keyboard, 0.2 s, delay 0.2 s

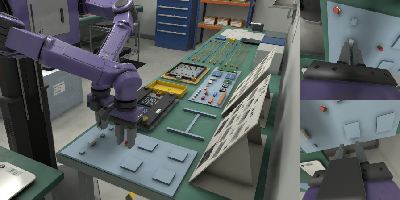R -56 490 707, 0 100 0, 88 0 -48, 31. L -157 536 879, 1 100 -1, 89 -1 -45, 11. Base. Camera 597, 2 44 90, 100 -4 0

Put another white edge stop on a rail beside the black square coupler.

L> d13 r3 w43 x11
